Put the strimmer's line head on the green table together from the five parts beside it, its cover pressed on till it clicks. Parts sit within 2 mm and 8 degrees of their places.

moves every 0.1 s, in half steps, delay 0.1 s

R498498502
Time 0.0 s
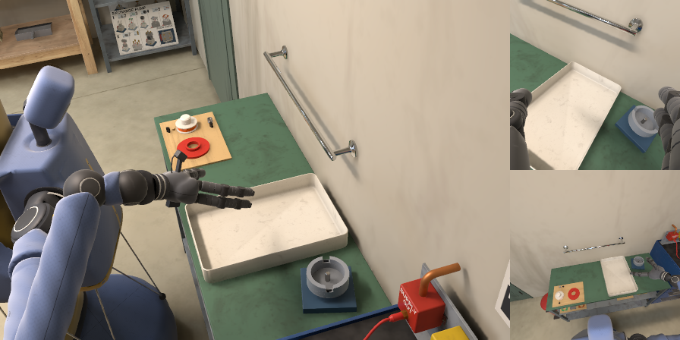C540 R463737522567550554568487428152t500408677i515590678m485590678e368756395

B499504500
B497513500
B493525500
R495494509 B489538500
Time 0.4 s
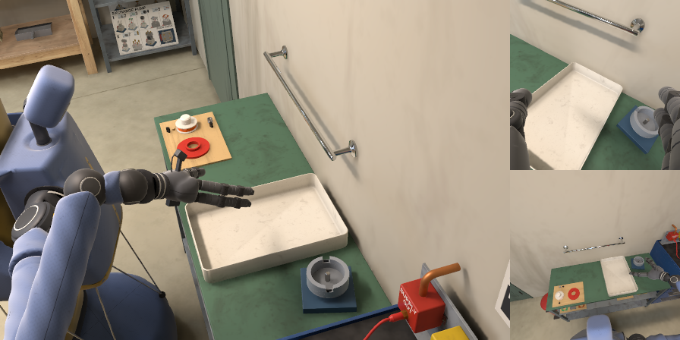C540 R462738526567550554568487428152t500408677i515590678m485590678e367755400

B487548500
B485556500
B483562500
B482564500
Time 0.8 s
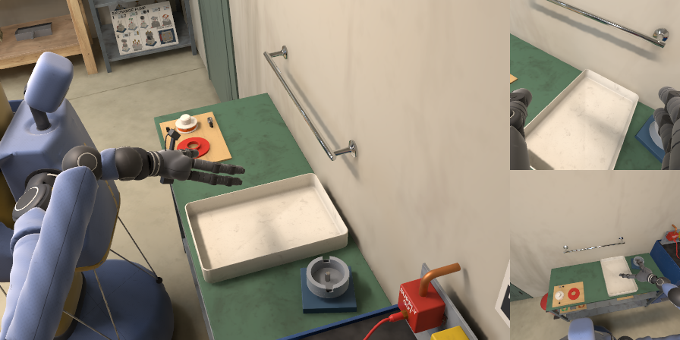C540 R455738549567550554568487428152t500408677i515590678m485590678e361755422

B483563499
B484559499
B486552500
B488543500
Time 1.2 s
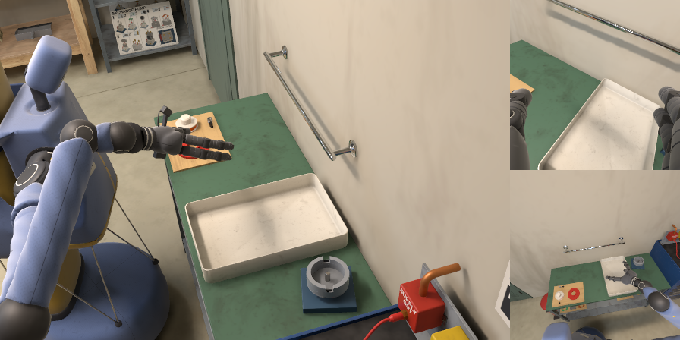C540 R448737571567550554568487428152t500408677i515590678m485590678e355756441

B492532500
B495519500
hold
hold
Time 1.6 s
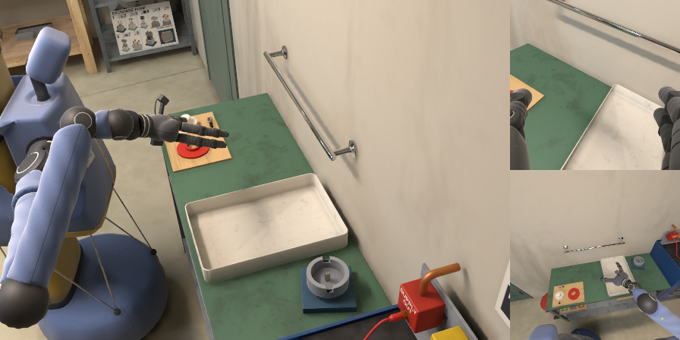C540 R445737582567550554568487428152t500408677i515590678m485590678e350756455

hold
hold
hold
hold
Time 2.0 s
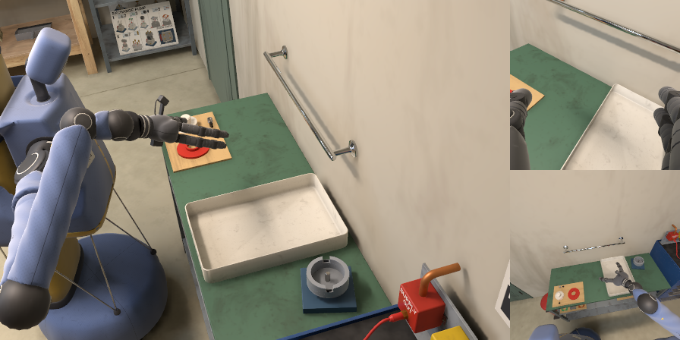C540 R445737582567550554568487428152t500408677i515590678m485590678e351756455

hold
hold
R498494502
R498488502e491498497
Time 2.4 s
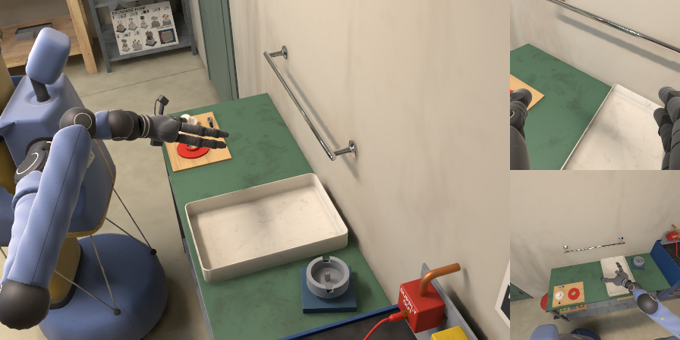C540 R445737582567550554568487428152t500408677i515590678m485590678e351756455

R496482503e491492497
R497474505e489484496
R498470502e489478496
R498462502e489470496
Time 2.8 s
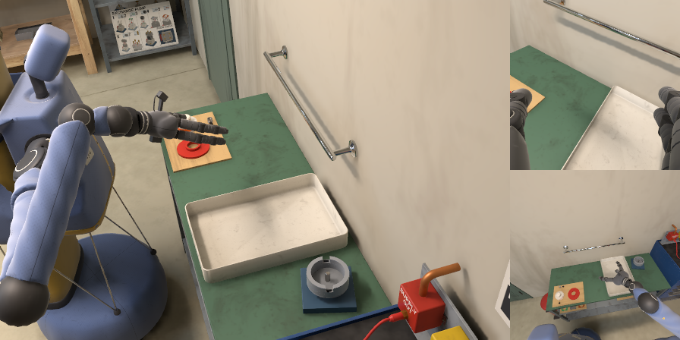C540 R445734582567550554568487428152t500408677i515590678m485590678e351753455

R498456502e489464496
R496450503e489460496
R498444502e491456497
R498440502e494454499
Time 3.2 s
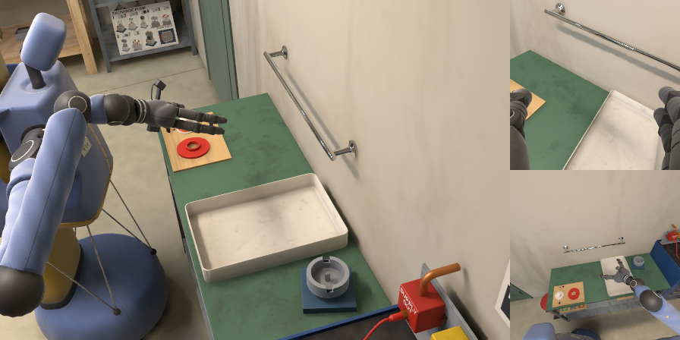C540 R445723582567550554568487428152t500408677i515590678m485590678e351741455

R498440502e496456499
R496448503e491460497
R496450503e491460497
R496448503e491460497
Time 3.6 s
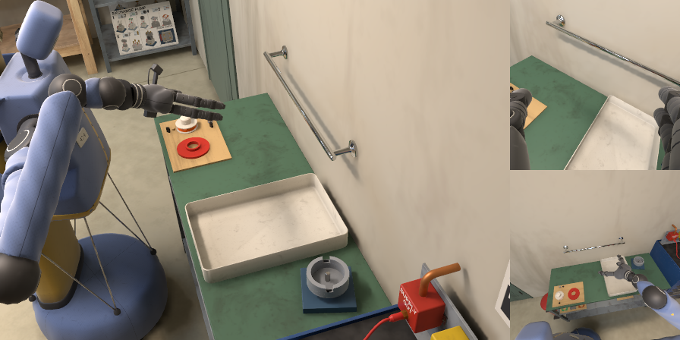C540 R445712582567550554568487428152t500408677i515590678m485590678e352731455

R498452502e489462496
R498454502e487462496
R498452502e489462496
R496448503e490460498
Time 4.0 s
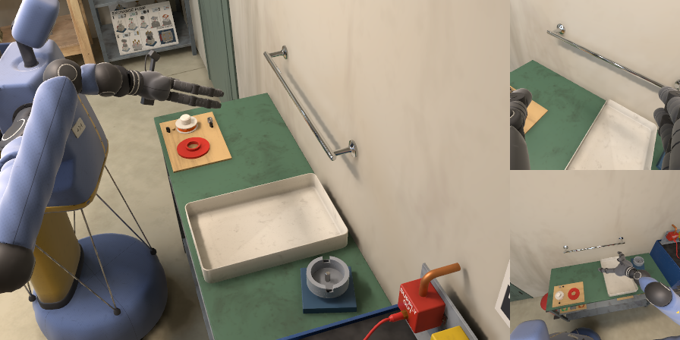C540 R445704582567550554568487428152t500408677i515590678m485590678e351724455

R497452505e491464497
R497458505e489470496
R498462502e491472495
R498458502e489468496
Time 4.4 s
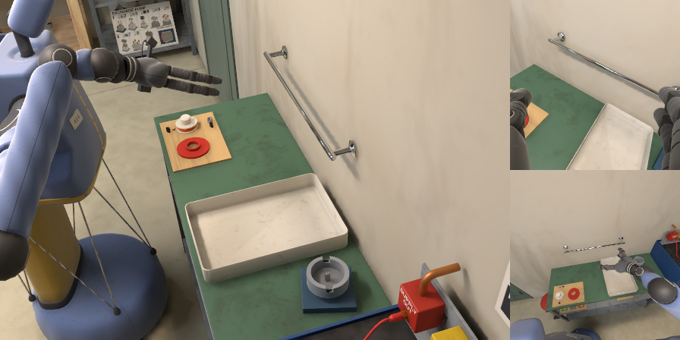C540 R445694582567550554568487428152t500408677i515590678m485590678e352713455

R498456502e489464496
R496452503e489462496
R496448503e489460496
R496448503e489460496
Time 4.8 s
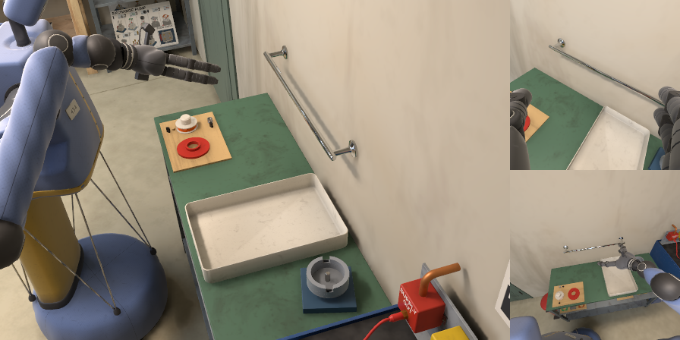C540 R445686582567550554568487428152t500408677i515590678m485590678e352706455

R498448502e489460496
R498448502e489460496
R499448504e489460496
R497452505e489464496
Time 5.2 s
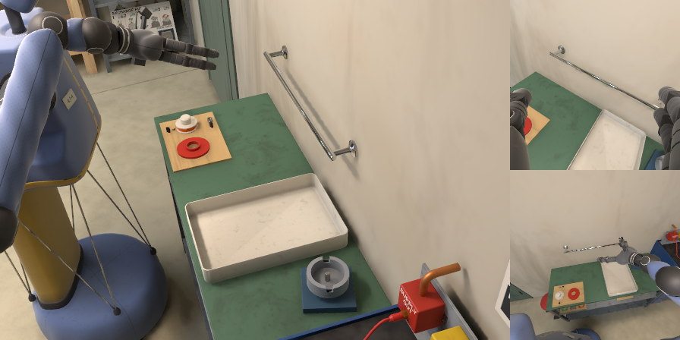C540 R445674582567550554568487428152t500408677i515590678m485590678e352693455

R496456503e489468496
R496456503e489468496
R498456502e487466496
R497458505e487468496
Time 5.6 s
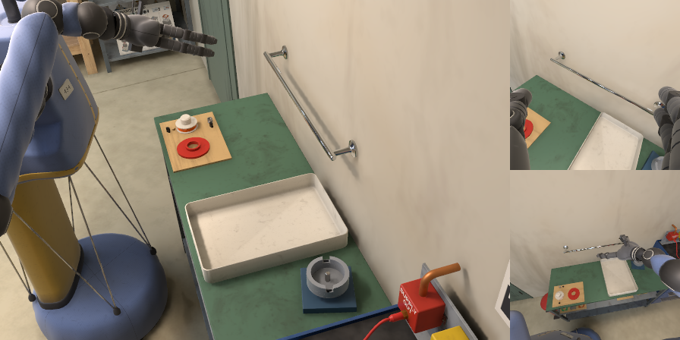C540 R445665582567550554568487428152t500408677i515590678m485590678e352684455

R496462503e489472496
R496458503e489468496
R498452502e487462496
R497450505e489462496
